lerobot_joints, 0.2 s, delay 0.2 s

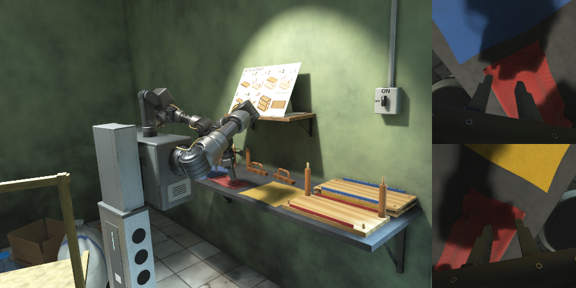R joints 115 0 -113 99 -71 13 66, 515 -46 860, 16 -11 -98, -85 -52 -8, 36. L joints 114 17 -116 104 -69 8 34, 551 151 861, 18 5 -98, 62 -78 8, 36. Torso joints 589. Base. Camera -683 -1139 1368, 69 70 -19, 70 -71 -6
{"right_j1.pos": 115.0, "right_j2.pos": 0.2, "right_j3.pos": -113.4, "right_j4.pos": 99.2, "right_j5.pos": -70.8, "right_j6.pos": 12.8, "right_j7.pos": 65.7, "right_grip.pos": 33, "left_j1.pos": 114.5, "left_j2.pos": 16.9, "left_j3.pos": -115.6, "left_j4.pos": 103.8, "left_j5.pos": -69.0, "left_j6.pos": 7.7, "left_j7.pos": 33.9, "left_grip.pos": 33, "t1.pos": 589.0, "forward.pos": 0.0, "left.pos": 0.0, "turn_left.pos": 0.0}

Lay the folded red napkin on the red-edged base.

{"right_j1.pos": 113.9, "right_j2.pos": 1.0, "right_j3.pos": -114.5, "right_j4.pos": 97.8, "right_j5.pos": -68.4, "right_j6.pos": 16.3, "right_j7.pos": 80.4, "right_grip.pos": 33, "left_j1.pos": 112.5, "left_j2.pos": 16.9, "left_j3.pos": -114.8, "left_j4.pos": 101.2, "left_j5.pos": -70.4, "left_j6.pos": 11.3, "left_j7.pos": 48.1, "left_grip.pos": 33, "t1.pos": 588.9, "forward.pos": -0.2, "left.pos": 0.0, "turn_left.pos": 0.0}
